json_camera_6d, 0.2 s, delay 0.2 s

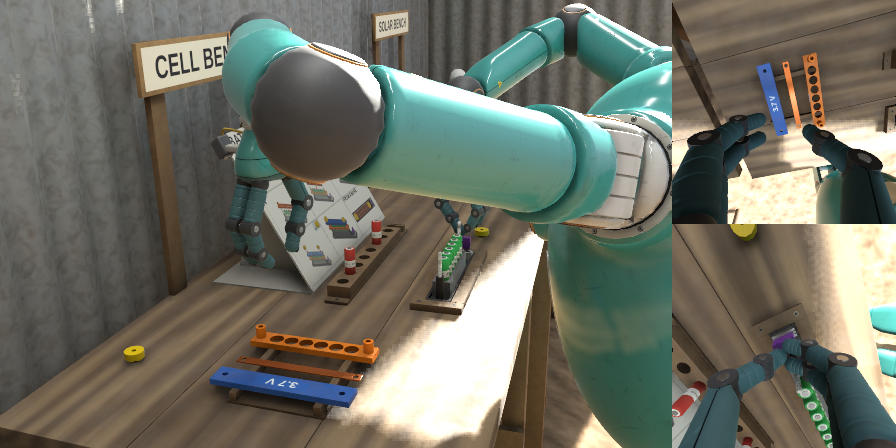R 227 5 1249, 4 95 32, 74 18 -65, 0, tips 0 -6 142, 12 6 144, -12 8 144. L -72 28 820, 4 95 32, 60 -28 75, 39, tips 0 29 146, 12 -27 146, -12 -27 146. Base. Camera 1322, -4 -95 -31
{"right": {"position": [0.227, 0.005, 1.249], "rotation": [0.670, -0.265, 0.693, 0.741, 0.183, -0.647], "gripper": 0.000, "thumb": [0.000, -0.006, 0.142], "index": [0.012, 0.006, 0.144], "middle": [-0.012, 0.008, 0.144]}, "left": {"position": [-0.072, 0.028, 0.820], "rotation": [-0.799, -0.160, 0.579, 0.599, -0.279, 0.750], "gripper": 0.039, "thumb": [0.000, 0.029, 0.146], "index": [0.012, -0.027, 0.146], "middle": [-0.012, -0.027, 0.146]}, "base": [0.000, 0.000, 0.000]}

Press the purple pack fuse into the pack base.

{"right": {"position": [0.227, 0.007, 1.250], "rotation": [0.670, -0.265, 0.693, 0.741, 0.183, -0.647], "gripper": 0.006, "thumb": [0.000, -0.012, 0.145], "index": [0.012, 0.011, 0.146], "middle": [-0.012, 0.011, 0.147]}, "left": {"position": [-0.072, 0.028, 0.820], "rotation": [-0.799, -0.160, 0.579, 0.599, -0.279, 0.750], "gripper": 0.039, "thumb": [0.000, 0.029, 0.145], "index": [0.012, -0.028, 0.146], "middle": [-0.012, -0.028, 0.146]}, "base": [0.000, 0.000, 0.000]}
